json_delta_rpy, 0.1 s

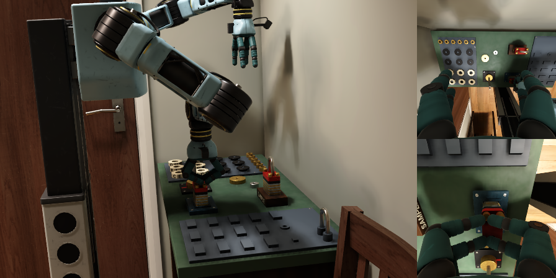R 265 5 869, 0 1 -100, -100 0 0, 2, tips 19 -9 110, 19 9 110, -19 6 108, -19 -6 108. L 442 216 1193, 0 0 -100, 0 -100 0, 112, tips 19 66 131, 19 -66 131, -19 -66 131, -19 66 131. Base. Camera 99 -1387 1305, 13 97 -21, 99 -14 -5

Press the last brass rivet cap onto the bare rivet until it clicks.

{"right": {"position": {"x": 0.6, "y": -1.3, "z": 1.9}, "grip": 0.06, "thumb": {"thumb_x": 0.0, "thumb_y": -2.1, "thumb_z": -0.2}, "index": {"index_x": 0.0, "index_y": 3.0, "index_z": -0.1}, "middle": {"middle_x": 0.0, "middle_y": 2.1, "middle_z": 0.0}, "ring": {"ring_x": 0.0, "ring_y": -2.1, "ring_z": 0.1}}}
